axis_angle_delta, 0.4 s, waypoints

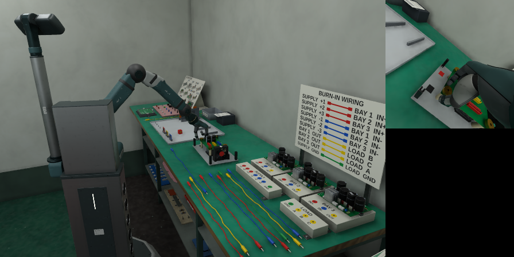R 330 -551 878, 10 3 -99, 28 -96 0, 19, tips 16 23 124, 15 71 126, 6 44 74. Base. Camera -1343 -415 1527, 94 -5 -33, -6 -100 -3

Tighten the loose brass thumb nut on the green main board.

position: -0.3 0.1 0.3; rotation: -0.23 0.55 0.81 18.1; gripper: 1.9; thumb: 0.0 0.0 0.0; index: 0.0 0.0 0.0; middle: 0.0 0.0 0.1
base: 0.0 0.0 0.0
